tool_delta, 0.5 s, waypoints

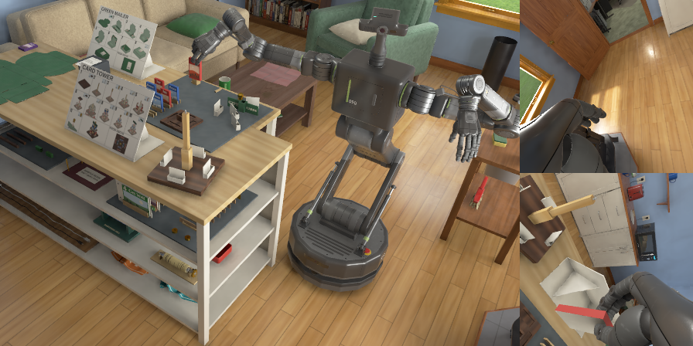R -199 827 1822, -51 81 30, -51 0 -86, 7, tips 15 34 124, 24 57 125, 7 56 125, -10 43 56, -22 42 51. L 745 890 1374, 0 100 0, 7 0 100, 96, tips 15 12 123, 21 -106 124, 4 -106 125, -13 -107 122, -28 -104 102. Base. Camera 1183, 4 60 80, 100 -7 0

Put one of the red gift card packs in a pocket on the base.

R501501498500500500493t500512496i499495498m499492496r500500500l501500500 L499498501500500500500 B542547535
